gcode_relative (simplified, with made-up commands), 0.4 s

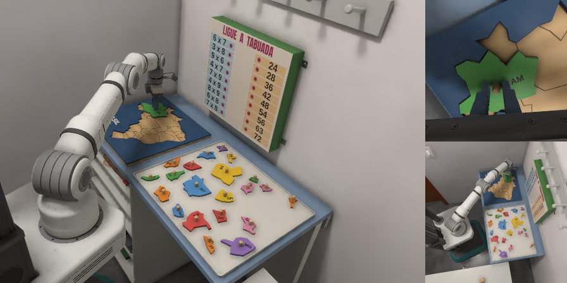R 747 312 795, 0 -1 -100, -58 -81 1, 19. Camera -298 -617 1580, 71 41 -57, 56 -82 10

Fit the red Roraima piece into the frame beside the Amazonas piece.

G91 G1 X-0.2 Y-0.8 Z15.2
